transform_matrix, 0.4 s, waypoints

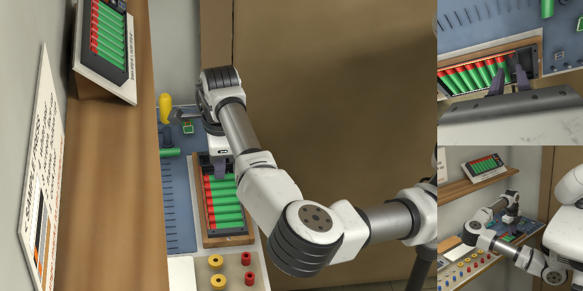R 583 -306 37, -1 -7 -100, -21 -98 7, 25. Camera 899 635 1021, -23 -69 -68, -95 32 0
matrix: 0.978 -0.210 -0.009 0.583 -0.210 -0.976 -0.066 -0.306 0.005 0.066 -0.998 0.037; gripper: 0.025

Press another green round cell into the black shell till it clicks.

matrix: 0.978 -0.210 -0.012 0.582 -0.210 -0.975 -0.068 -0.307 0.003 0.069 -0.998 0.025; gripper: 0.024
